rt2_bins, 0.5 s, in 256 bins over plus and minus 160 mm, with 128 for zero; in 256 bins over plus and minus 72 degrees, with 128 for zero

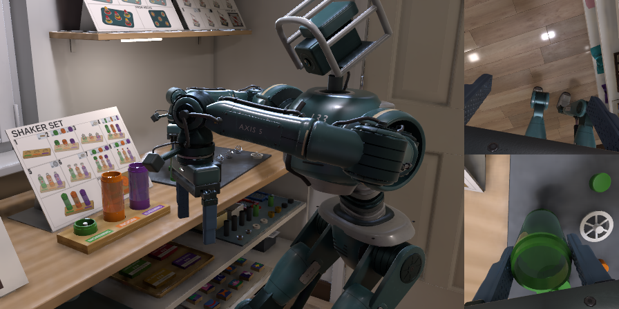R 253 -544 93, 0 0 -100, -56 -83 0, 59. L 501 212 200, 0 0 -100, 0 -100 0, 110. Base. Camera 799 933 558, -44 -85 -28, -89 45 1

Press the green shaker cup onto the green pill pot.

0 128 128 132 128 128 128 147 128 128 128 128 128 128 0 128 128 128
